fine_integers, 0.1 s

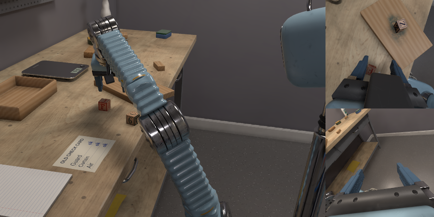R 341 -263 961, 68 50 -54, 49 -85 -16, 94. L 284 558 966, 47 8 -88, 18 -98 1, 65. Camera -676 207 1366, 89 17 -42, 21 -98 4
34144,-26279,96096,-24049,-5313,-12354,9400,28448,55836,96610,-29967,-2800,-7576,6503

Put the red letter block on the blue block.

34161,-26288,96093,-24045,-5300,-12362,9400,25023,56833,95842,-30365,-288,-7918,6803
